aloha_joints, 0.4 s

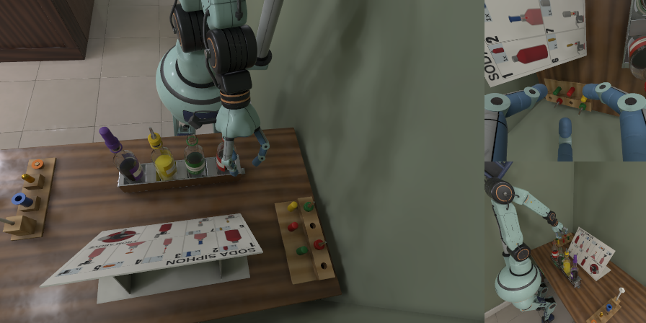R joints -12 -13 141 -5 15 -130, 356 78 278, 46 10 -88, -75 58 -32, 51, tips 0 -34 147, 29 16 147, -29 17 146. Torso joints 263. Base. Camera 613 -6 811, -43 15 -89, 12 99 10
[-0.212, -0.222, 2.460, -0.084, 0.265, -2.265, 0.36, 0.000, -0.034, 0.147, 0.029, 0.016, 0.147, -0.029, 0.017, 0.146, 0.263, 0.000, 0.000, 0.000]

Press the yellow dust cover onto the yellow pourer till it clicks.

[-0.384, 0.059, 2.290, -0.145, 0.287, -2.277, 0.36, 0.000, -0.034, 0.146, 0.028, 0.016, 0.146, -0.029, 0.017, 0.146, 0.263, 0.000, 0.000, 0.000]
